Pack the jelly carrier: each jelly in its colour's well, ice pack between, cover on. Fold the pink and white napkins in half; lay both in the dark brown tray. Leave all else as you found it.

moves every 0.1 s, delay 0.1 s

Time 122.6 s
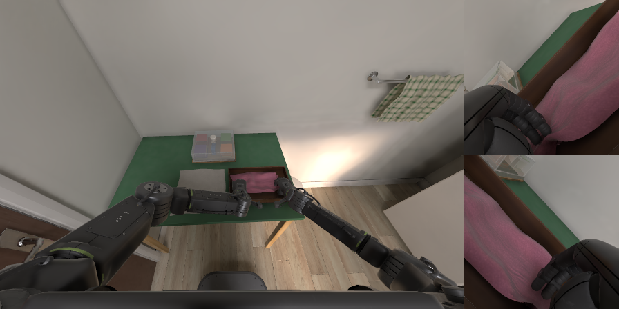C549 R554672344500597525487475596025t512522604i518559605m503559605r489557602l477561592e596608252 L509672343498597525494525403026t513480604i518441605m503441605r489442602l476441592e443599294 E500549

Rt500498500 Ll500499500
hold
hold
Rt500498501
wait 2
Le498506495
L500499499e495517484
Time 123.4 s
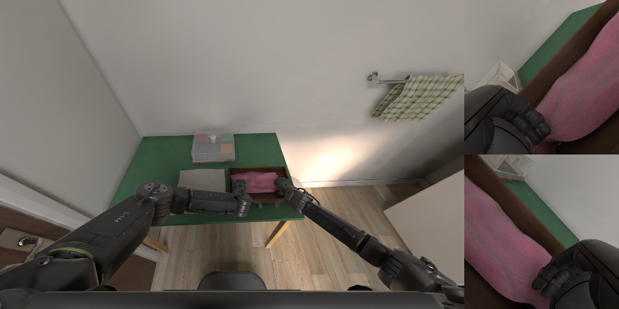C549 R554672345500597525487475596026t513520605i518559605m503559605r490559603l477561591e596608252 L509672343498597525494525403026t513480604i518441605m503442605r489441602l477439592e443599294 E500549

Le494527474
Le495533466
Rt500498500 Le499534462
Le503532460
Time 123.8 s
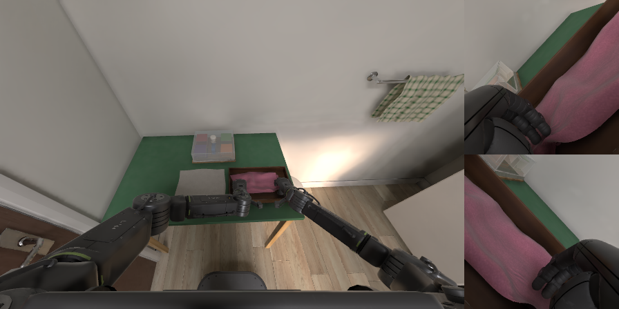C549 R554672344500597525487475596026t513520605i518559605m503559605r490559603l477561591e596608252 L509672343498597525494525403026t513480604i518441605m503442605r489441602l477439592e441606288 E500549

Le508530459
Le513527457
Le518525457
Le520520461
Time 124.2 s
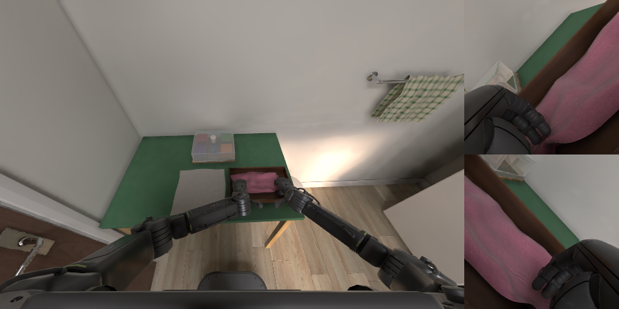C549 R554672345500597525487475596027t513520604i518559605m503559605r490559603l477561591e596608252 L509672343498597525493524403026t513480604i518441605m503442605r489441602l477439592e443616275 E500549

L497501499
hold
hold
hold
